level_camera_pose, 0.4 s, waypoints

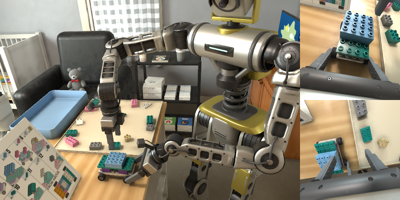R -172 580 782, 0 100 0, 15 0 99, 77. L -106 664 694, -75 64 13, 17 0 98, 89. Base. Camera 686, -3 47 88, 100 6 0
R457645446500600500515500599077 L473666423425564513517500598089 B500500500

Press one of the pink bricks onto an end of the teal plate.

R459648471500600500510500600078 L473667423425565513518500598070
